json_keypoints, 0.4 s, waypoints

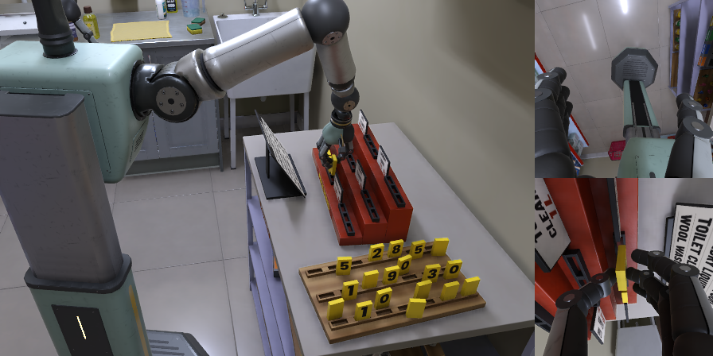R 368 -610 117, 20 5 -98, -18 98 2, 6, tips 0 -15 146, 23 18 147, 0 9 147, -23 18 147. L 381 151 433, 0 0 -100, 0 -100 0, 126, tips 0 76 145, 23 -74 147, 0 -74 147, -23 -74 147. Base. Camera -849 -524 890, 82 8 -57, 9 -100 0
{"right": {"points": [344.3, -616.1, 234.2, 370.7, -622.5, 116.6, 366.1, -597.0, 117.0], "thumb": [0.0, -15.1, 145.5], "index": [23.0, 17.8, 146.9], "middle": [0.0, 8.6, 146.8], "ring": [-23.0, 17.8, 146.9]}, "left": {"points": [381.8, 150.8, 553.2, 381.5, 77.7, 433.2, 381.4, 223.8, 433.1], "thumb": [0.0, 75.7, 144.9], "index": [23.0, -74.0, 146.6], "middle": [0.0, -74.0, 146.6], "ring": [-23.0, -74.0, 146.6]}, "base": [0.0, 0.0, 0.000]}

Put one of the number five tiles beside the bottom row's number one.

{"right": {"points": [342.7, -613.2, 225.6, 369.2, -620.3, 108.4, 365.5, -600.6, 108.1], "thumb": [0.0, -9.7, 143.7], "index": [23.0, 18.4, 146.6], "middle": [0.0, 1.4, 144.2], "ring": [-23.0, 18.4, 146.6]}, "left": {"points": [382.1, 149.9, 553.1, 381.7, 76.9, 433.1, 381.6, 223.0, 433.2]}, "base": [0.0, -0.1, 0.000]}
